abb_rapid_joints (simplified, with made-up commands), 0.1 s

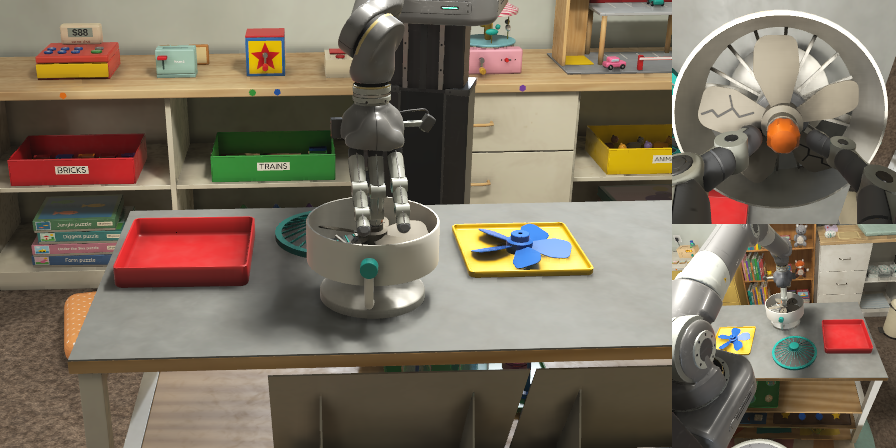R joints -9 70 -7 54 -8 64 -38, 796 77 158, 5 2 -100, 93 37 5, 42, tips 0 -33 176, 30 125 157, 0 32 178, -30 122 159. Torso joints 907. Base. Camera 2265 425 747, -89 -25 -38, -27 96 -1
MoveAbsJ [-8.8,69.6,-6.9,53.8,-8.0,63.6,-37.6], v10, fine, tool0;
g_MoveTo 41.7;
Set_thumb [0.0,-33.4,175.8];
Set_index [30.3,124.5,156.8];
Set_middle [0.0,31.6,178.3];
Set_ring [-30.3,122.1,159.3];
Set_torso [907.4];
Set_base [0.0,0.0,0.0];

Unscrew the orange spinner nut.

MoveAbsJ [-11.9,69.8,-12.6,54.2,-3.1,63.7,-14.2], v300, fine, tool0;
g_MoveTo 41.5;
Set_thumb [0.0,-33.5,175.7];
Set_index [30.3,124.7,156.7];
Set_middle [0.0,31.7,178.2];
Set_ring [-30.3,125.9,155.5];
Set_base [0.2,0.0,0.0];
